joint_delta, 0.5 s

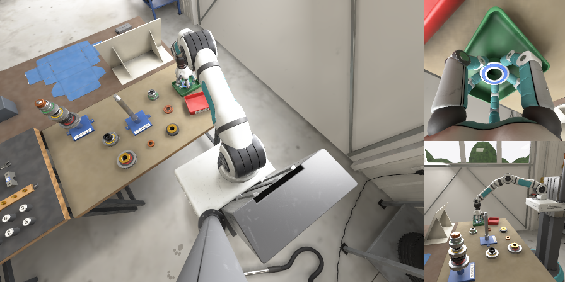R joints 9 65 64 0 50 0, 729 -102 824, 0 0 -100, 99 -17 0, 49, tips 0 -31 145, 30 -10 145, 19 27 145, -19 28 145, -31 -11 145. Torso joints 723. Base. Camera -7 155 1645, 32 -21 -92, -53 -85 0

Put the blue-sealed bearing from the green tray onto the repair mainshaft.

R500476515500509500485t500535476i454516462m471459461r529458461l547516461 B500500500
